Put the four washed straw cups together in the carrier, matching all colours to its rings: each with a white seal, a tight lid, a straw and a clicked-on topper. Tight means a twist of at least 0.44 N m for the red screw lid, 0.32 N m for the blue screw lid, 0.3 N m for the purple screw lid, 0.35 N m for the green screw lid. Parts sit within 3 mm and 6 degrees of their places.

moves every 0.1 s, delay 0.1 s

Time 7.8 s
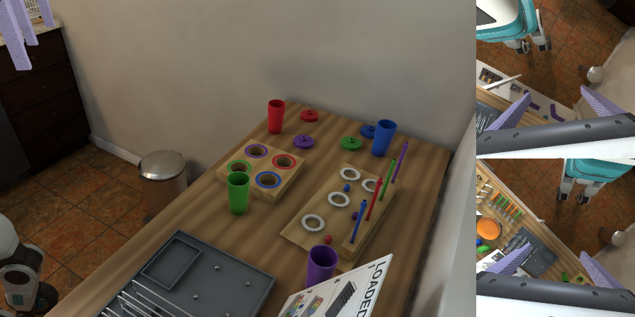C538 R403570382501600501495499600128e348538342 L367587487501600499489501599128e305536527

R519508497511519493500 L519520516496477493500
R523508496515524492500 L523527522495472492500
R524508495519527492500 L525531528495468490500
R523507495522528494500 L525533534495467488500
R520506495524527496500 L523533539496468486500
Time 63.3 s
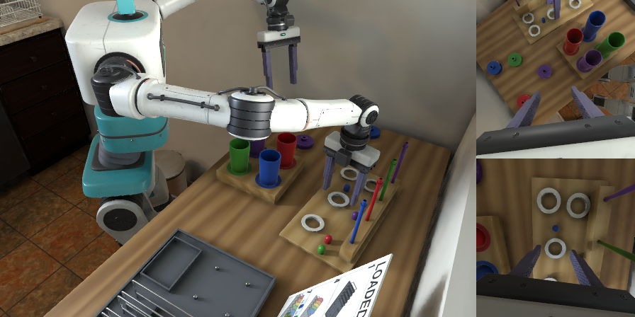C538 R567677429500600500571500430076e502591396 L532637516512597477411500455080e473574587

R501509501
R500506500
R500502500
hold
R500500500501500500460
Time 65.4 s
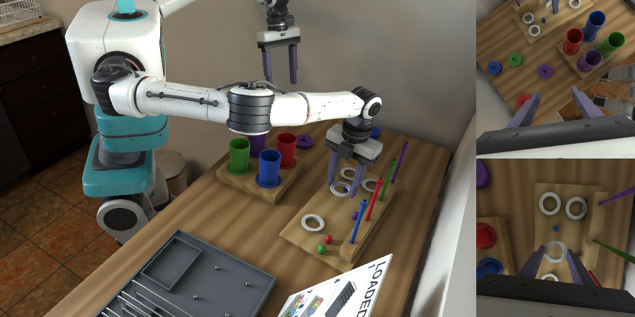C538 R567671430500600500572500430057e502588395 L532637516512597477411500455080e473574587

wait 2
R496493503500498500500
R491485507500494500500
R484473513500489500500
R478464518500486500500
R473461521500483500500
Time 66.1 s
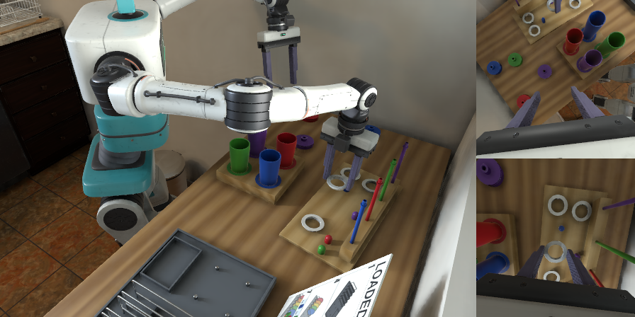C538 R563664433500600500578500437057e500585393 L532637516512597477411500455080e473574587

R469464524500482501500e493480495
R464475528500482501500e494481498
R460487531500482501500e496488499
R459495532500483501500
R462498531500485501500
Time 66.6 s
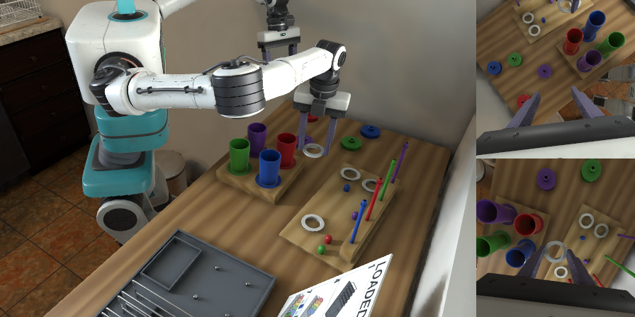C538 R546649447501600500594499466057e496575390 L532637516512597477411500455080e473574587

R471500524500488501500
R481500516501492501500
R489500509501496501500
R494500505500498501500
R497500503
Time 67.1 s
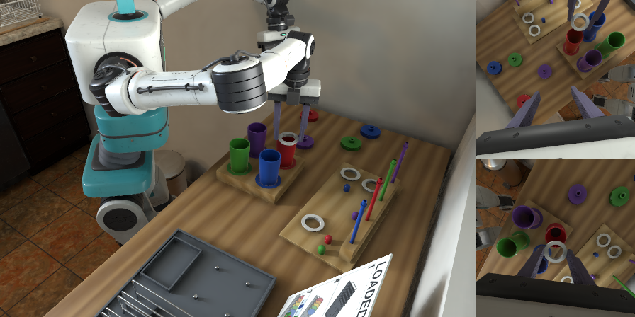C538 R532648458500600500599500485057e497573391 L532637516512597477411500455080e473574587

hold
hold
hold
hold
R501502507
R503504514
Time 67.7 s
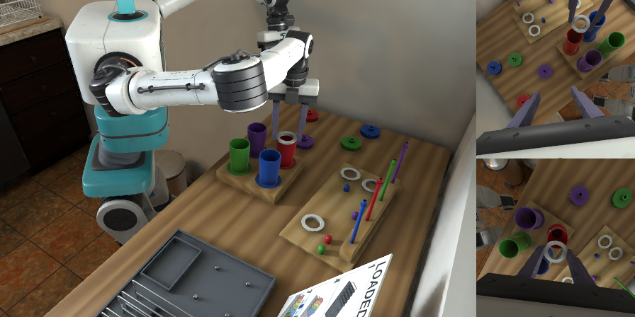C538 R531648459500600500599500485057e497573392 L532637516512597477411500455080e473574587

R503505517
R503505516
R502506510
R501507503
R500508500
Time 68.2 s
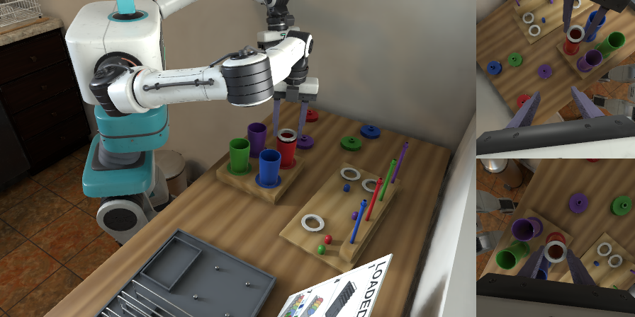C538 R532651466500600500599500485057e500574399 L532637516512597477411500455080e473574587

R500508500
R500505500
hold
hold
R500502500500499500518
hold
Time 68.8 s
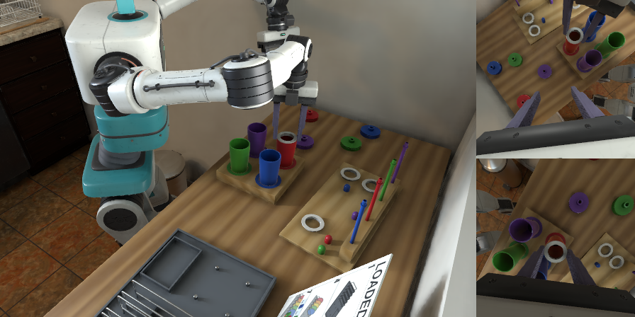C538 R532654466500600500599500485057e501576399 L532637516512597477411500455080e473574587

hold
hold
hold
L500500500
hold
hold
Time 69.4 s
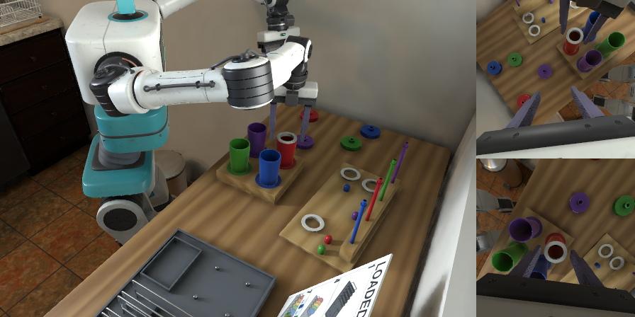C538 R532654466500600500599500486075e501576399 L532637516512597477411500455080e473574587

R500492498
R501485494
R505483479
R509485461500501500500e486495473
R511487451e482497467
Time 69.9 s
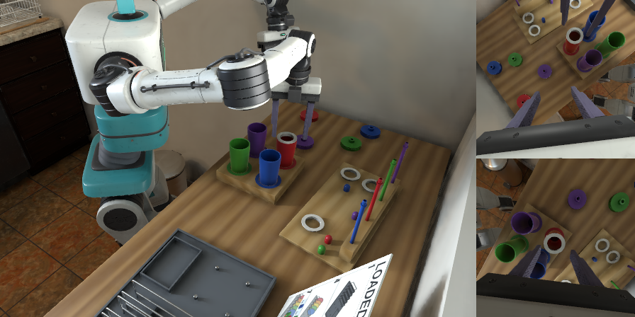C538 R534648460500600500599500486075e499574395 L532638516512597477411500455080e473574587

R512489449e482501469
R512495449e482504471
R512503450
R511516453
R510528458
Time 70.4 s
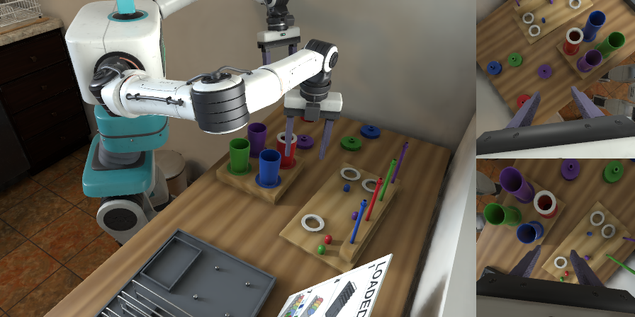C538 R540646432500600501599500485075e489575378 L532637516512597477411500455080e473574587

R509537463
R508540467500501500500
R507541470
R506539473
R504530480e497508496
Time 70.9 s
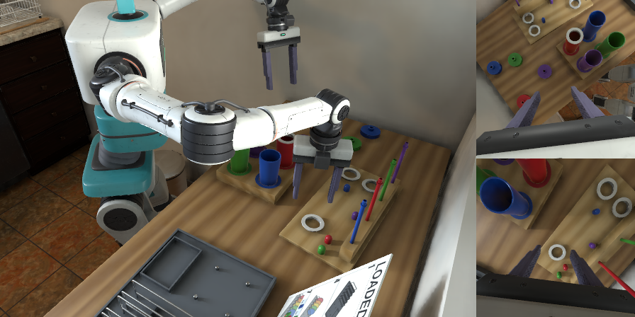C538 R544667413499600501599501485075e484585371 L532637516512597477411500455080e473574587

R503519487
R502510493
R501506496
hold
hold
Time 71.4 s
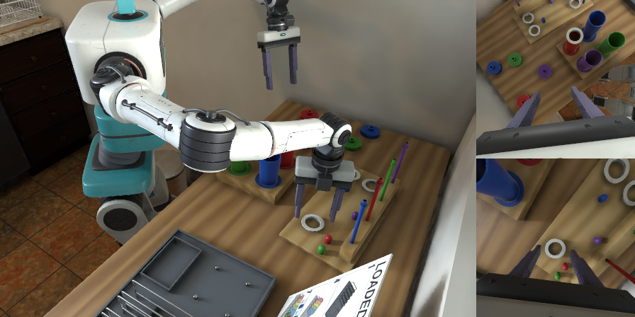C538 R546675408500600501599500485075e484588370 L532637516512597477411500455080e473574587

hold
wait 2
R500504500
R499509500
R499512500499501500500
R500512500
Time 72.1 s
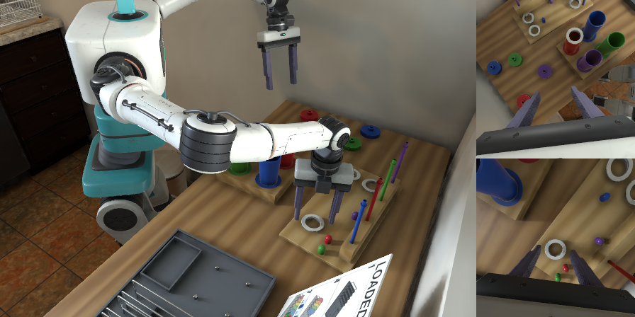C538 R545677408500600500599500484075e484589370 L532637516512597477411500455080e473574587

R500509500
R500506500
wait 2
R500500500500500500460
R500500500500500500460
R500500500500500500460
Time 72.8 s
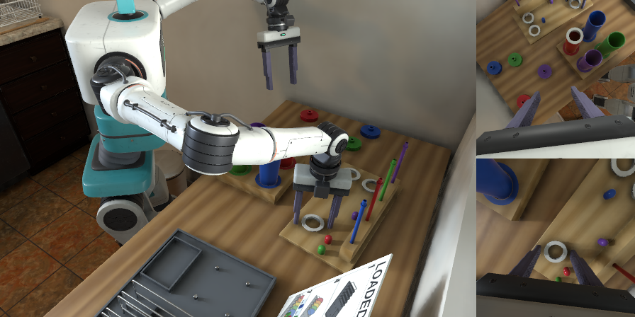C538 R546681408500600500599500484075e485590370 L532637516512597477411500455080e473574587

hold
R500500500500500500460
R500500500500500500490
R500499500500500500490
R500494500500500500490
R500488500
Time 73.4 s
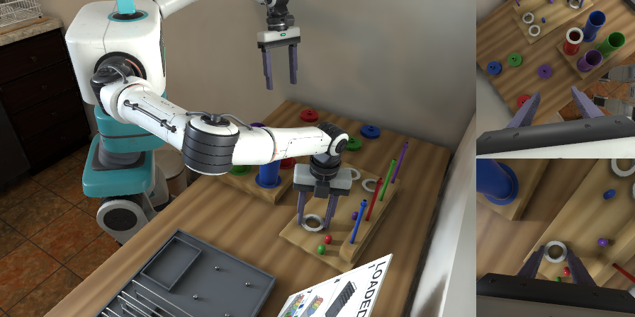C538 R546680408500600500599500484058e485590370 L532638516512597477411500455080e473574587

R500481500
R499478500
R500482500
R500490500
hold
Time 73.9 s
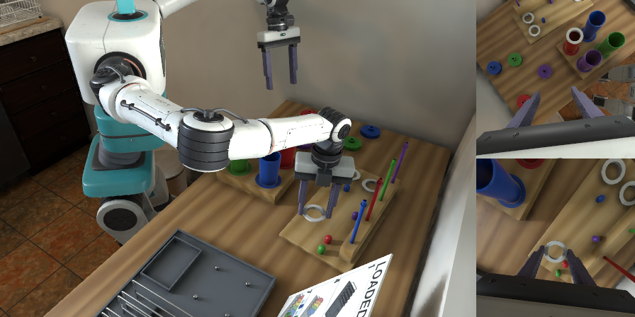C538 R545671408500600500599500484058e483588369 L532637516512597477411500455080e473574587

hold
hold
R498495504500499500500
R495488510500498500500
R491477518500498500500
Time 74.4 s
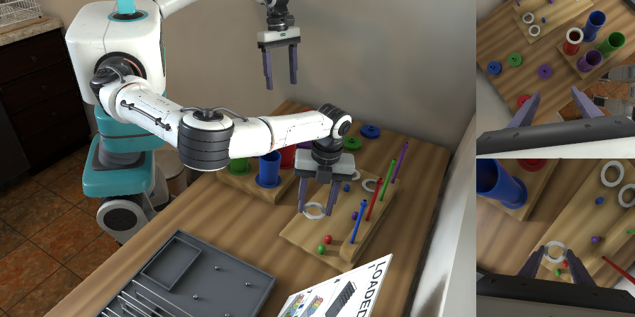C538 R545669409500600500599500485058e483587369 L532638516512597477411500455080e473574587

R487468525500497500500e499485502
R485464529500496500500
R483464531500496501500
R482466533501496501500
R481470535500496501500
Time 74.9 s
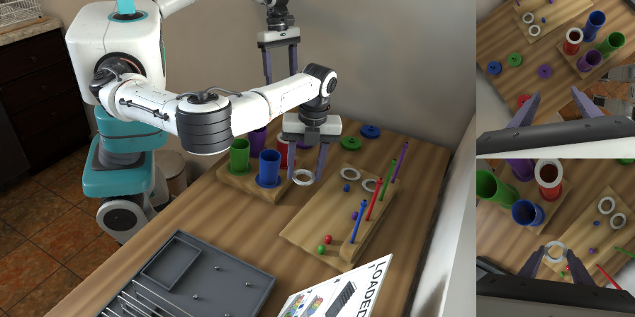C538 R537652424501600500600499491058e483580371 L532637516512597477411500455080e473574587

R479476539500496501500
R478484542500496501500e511485517
R477494543500496500500
R477501545501496500500
R476507545501496501500
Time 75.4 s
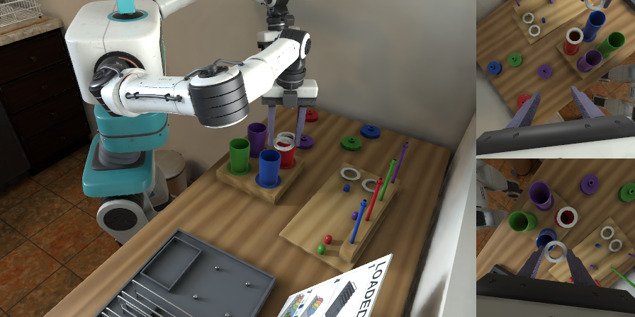C538 R525643446501600499600499499058e489573379 L532637516512597477411500455080e473574587

R477509544501496501500
R478509541501496500500e514494528
R480509538501497500500
R485507528501498500500
R491505518501498500500
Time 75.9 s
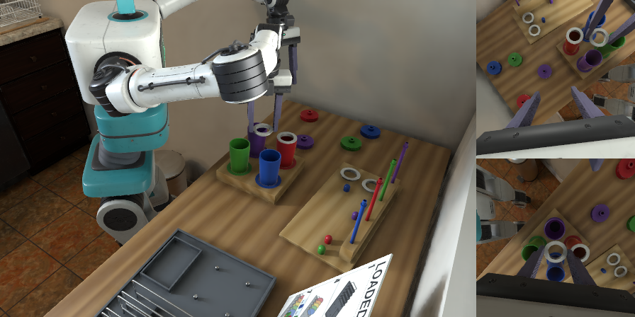C538 R513647468500600499600500505058e497570394 L532638516512597477411500455080e473574587

R495502510
R497501505
R499501502
hold
hold
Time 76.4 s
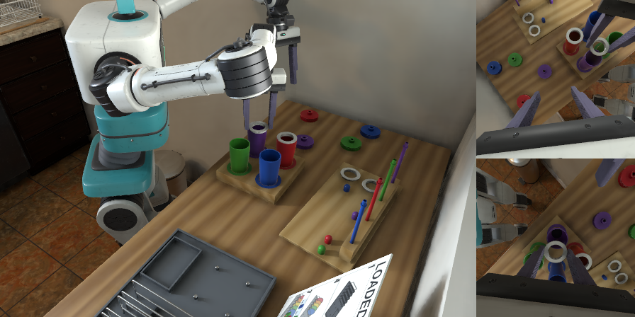C538 R512648472500600500600500507058e499570398 L532637516512597477411500455080e473574587

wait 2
R500502507
R499503514
R499504518
R499505517
R500506510
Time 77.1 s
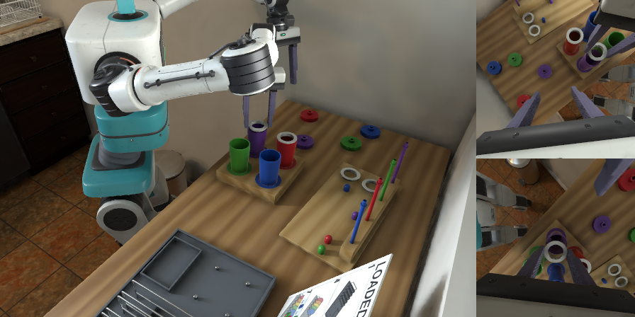C538 R511650477500600500600500507058e501571403 L532638516512597477411500455080e473574587

R500507503
R500508500
R500508499
hold
R500501500
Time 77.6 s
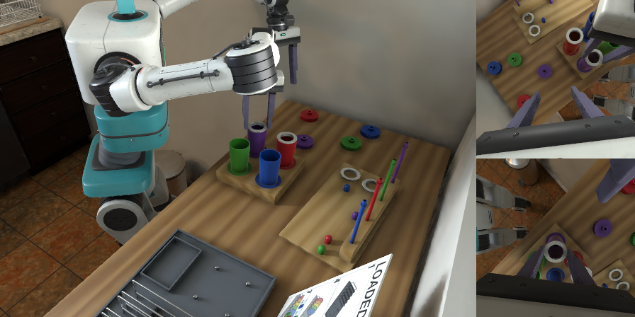C538 R511654479500600500600500506058e502572406 L532637516512597477411500455080e473574587

hold
hold
R500501500499500500518
hold
R500501500500500500500
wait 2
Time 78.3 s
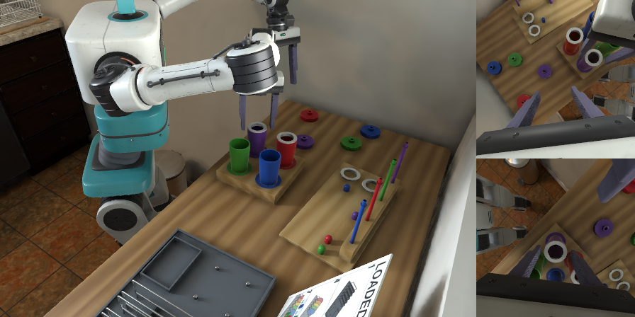C538 R511654480500600500600500506076e502572406 L532638516512597477411500455080e473574587

hold
R500492500
R502484500500502500500
R508480498501508500500
R515481495501514500500
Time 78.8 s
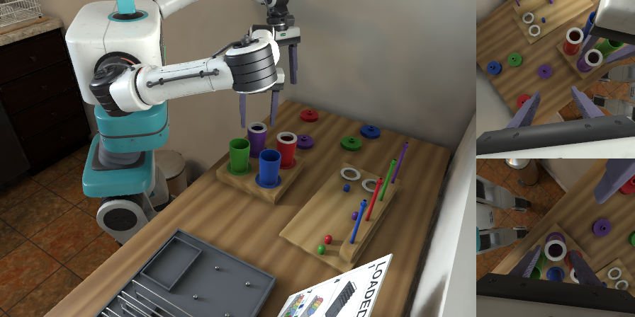C538 R512650479500600500600500505076e502571406 L532637516512597477411500455080e473574587

R525486491501517500500e495493493
R531493490501518499500
R534497489502518499500
R535498489502518499500
R535499488501519499500
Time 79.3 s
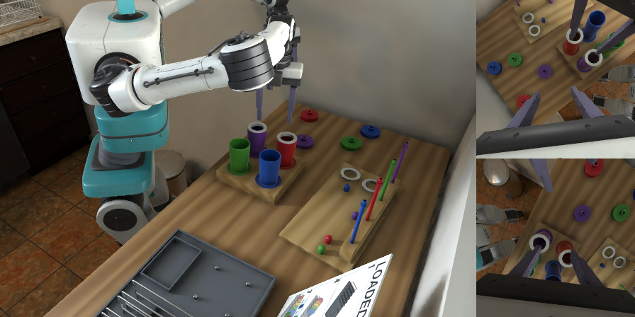C538 R525644475501600503597500475076e500569402 L532637516512597477411500455080e473574587

R535500488501519499500
R535502488501518498500
R535503488501518498500
R534504489501518499500
R533507490501518499500
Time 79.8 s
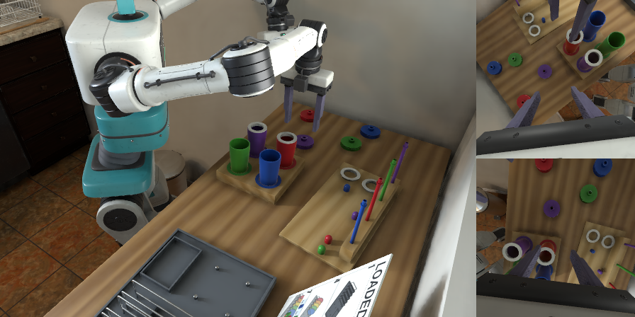C538 R544644468504600504582499443076e501572403 L532637516512597477411500455080e473574587

R531511490501518498500
R530513490501518498500
R529516490501518498500e504506508
R528518491501518497500
R526521492501518498500
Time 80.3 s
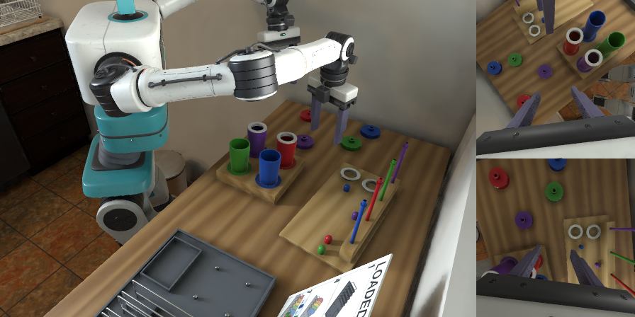C538 R561651463507600505558500418076e504576407 L532637516512597477411500455080e473574587

R524525491501518498500
R523527492500518498500
R522528492500518498500
R521528494501517497500
R519527493501516497500
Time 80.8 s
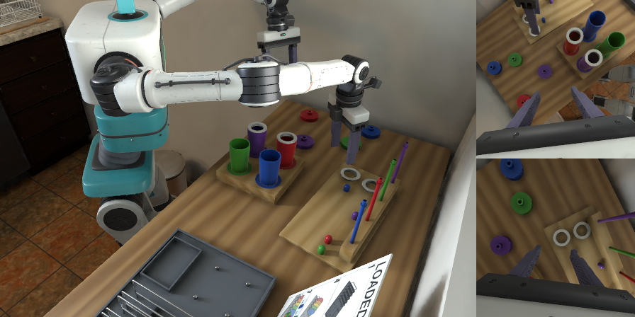C538 R574664458511599503526500404076e507584414 L532638516512597477411500455080e473574587

R515520495500512498500
R510513497500508499500
R505507498500504499500
R503504499500502499500
hold
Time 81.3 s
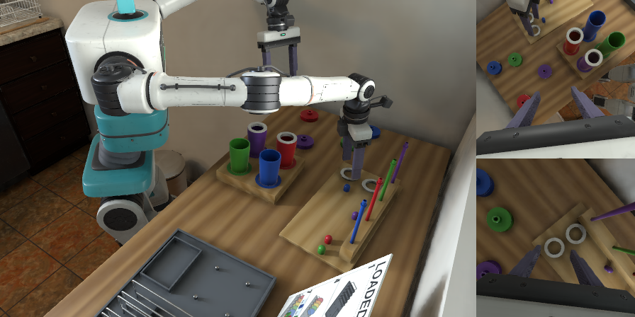C538 R581674456513599501507500400076e508592419 L532638516512597477411500455080e473574587

hold
hold
hold
hold
R501504502
R501508503
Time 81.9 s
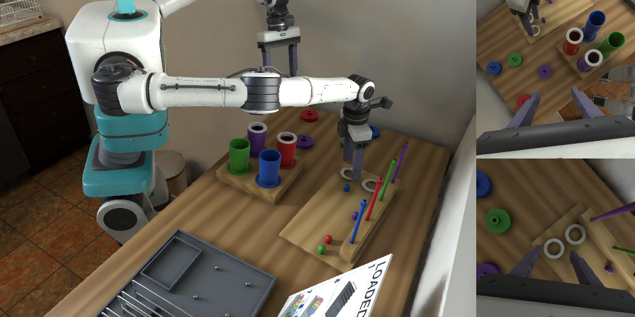C538 R582674456514599501506500400076e508592419 L532637516512597477411500455080e473574587

R501512503
R501513502
R500511501
R501506500
hold
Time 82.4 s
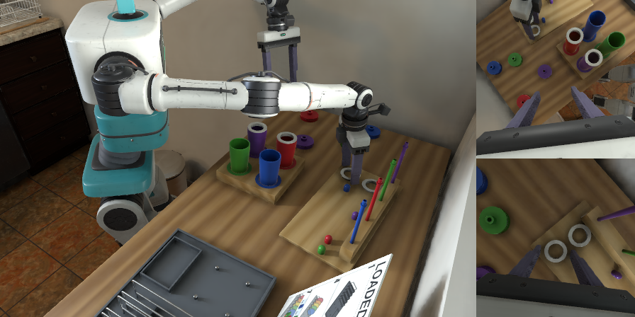C538 R582680457514599501506500400076e508596422 L532638516512597477411500455080e473574587

hold
R499500500500500500460
R500500500500500500460
R500500500500500500460
hold
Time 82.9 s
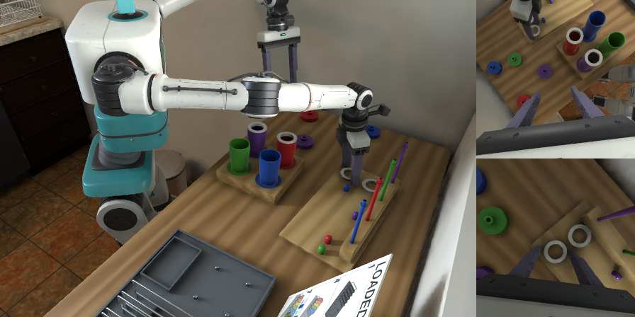C538 R582680457514599501506500400076e508596422 L532637516512597477411500455080e473574587

R500500500500500500460
R500500500500500500490
R500499500500500500490
R500495500500500500490
R500488499
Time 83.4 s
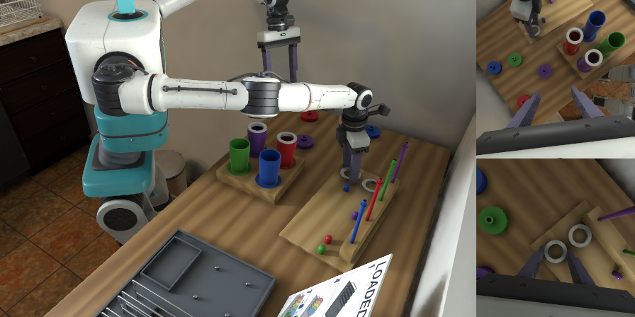C538 R582680457514599501506500400057e508596422 L532638516512597477411500455080e473574587

R500481500
R500477500
R500482500
R500490500
R500497500
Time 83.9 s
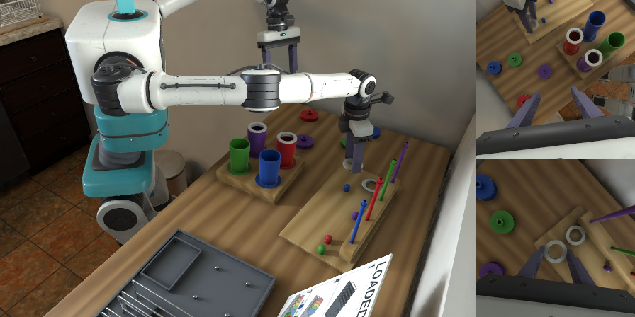C538 R582671457514599501506500400057e508591420 L532637516512597477411500455080e473574587

hold
hold
R495494499500499500500
R489488498500497500500
R481477495500493500500
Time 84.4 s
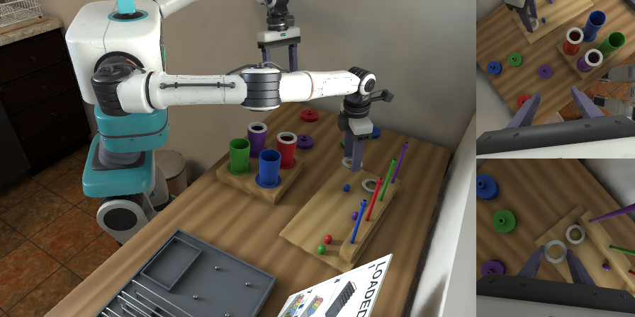C538 R581669457514599501507500400057e508589419 L532638516512597477411500455080e473574587

R473469493500491501500
R468464492500489501500
R466464491500488501500
R464466491500488501500e482475468
R461469490500488502500
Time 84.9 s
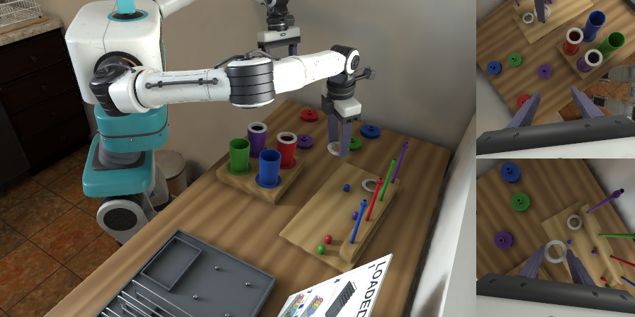C538 R565652453515599504526500403057e502577401 L532638516512597477411500455080e473574587

R457476489500488502500
R454483489500488501500
R451493488500488501500
R450502487500488502500
R451507487500488502500
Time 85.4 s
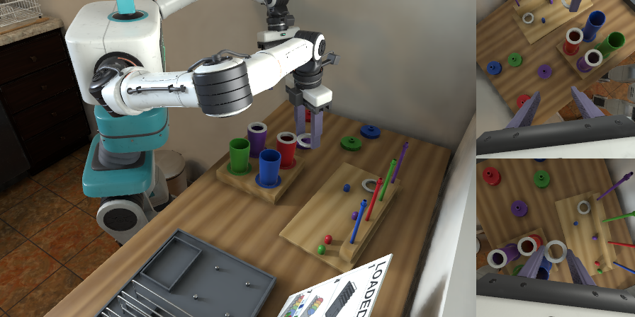C538 R541642447513599507547500412057e490570382 L532637516512597477411500455080e473574587

R452509488500488501500e477506473
R454509489500489501500
R458509489499490501500
R469508492499492501500
R480505495500495501500
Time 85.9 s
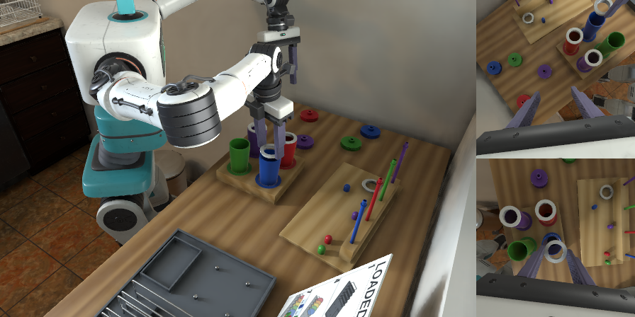C538 R517647440512599509564499423057e478574368 L532637516512597477411500455080e473574587

R489503497
R494502499500499501500
hold
hold
hold
hold
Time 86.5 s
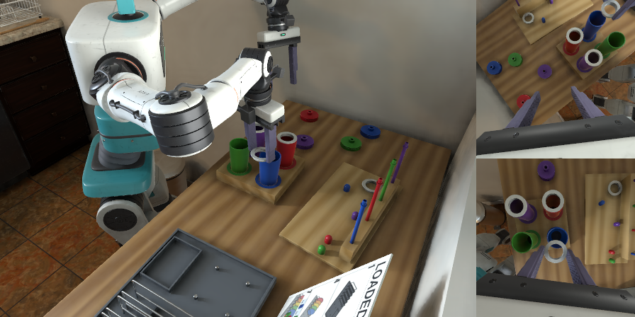C538 R512648439510599509566500425057e475576365 L532637516512597477411500455080e473574587

hold
R503501502
R507502506
R511503509
R513504511
R511504510
R508503507
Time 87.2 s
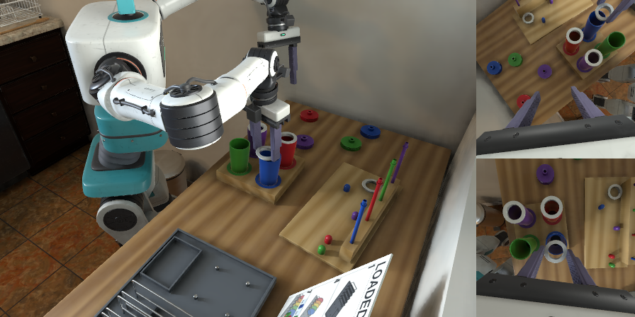C538 R516650443510599509566500425057e479575369 L532638516512597477411500455080e473574587

R504504503
R502506501
R500508500e501499501
R500508500
hold
